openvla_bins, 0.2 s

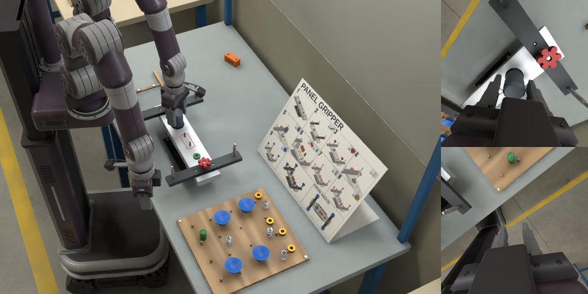R -205 147 1590, 0 67 75, 0 75 -67, 33. L -145 -103 1895, 0 67 74, 47 -65 59, 55. Base. Camera 1448, 0 -67 -74

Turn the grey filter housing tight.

128 128 128 128 128 128 89 129 128 128 128 122 122 150 128 128 128
